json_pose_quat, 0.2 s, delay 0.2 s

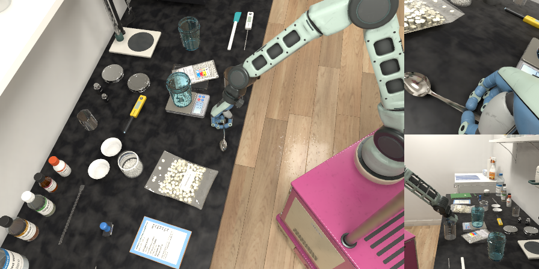R 632 383 760, -46 7 -89, 52 83 -21, 0, tips 15 30 91, 17 43 91, 6 37 56, -8 35 50, -18 34 45. Camera 83 685 1815, 47 -18 -87, -50 -86 -9
{"arm": {"position": [0.632, 0.383, 0.760], "rotation": [0.235, -0.291, -0.927, 0.038], "gripper": 0.000, "thumb": [0.015, 0.030, 0.091], "index": [0.017, 0.043, 0.091], "middle": [0.006, 0.037, 0.056], "ring": [-0.008, 0.035, 0.050], "little": [-0.018, 0.034, 0.045]}}

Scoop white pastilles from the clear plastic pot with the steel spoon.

{"arm": {"position": [0.633, 0.386, 0.758], "thumb": [0.017, 0.044, 0.082], "index": [0.018, 0.034, 0.086], "middle": [0.006, 0.038, 0.054], "ring": [-0.008, 0.036, 0.048], "little": [-0.018, 0.035, 0.044]}}
